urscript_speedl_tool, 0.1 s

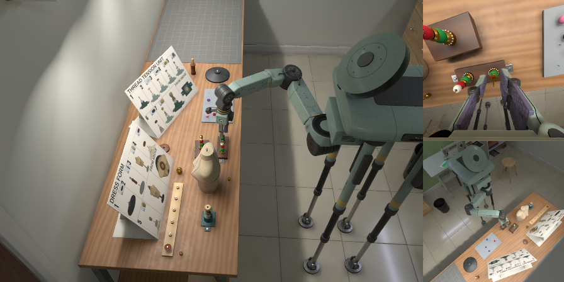R 26 1276 1187, -4 100 0, 27 1 96, 28. Base. Camera 1360, -2 75 66, 100 2 0

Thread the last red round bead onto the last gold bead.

speedl(in_tool([0.058, 0.101, -0.137, -0.01, 0.14, 0.00]), a=5)
rq_move(196)
set_base([0.000, 0.000, 0.00])
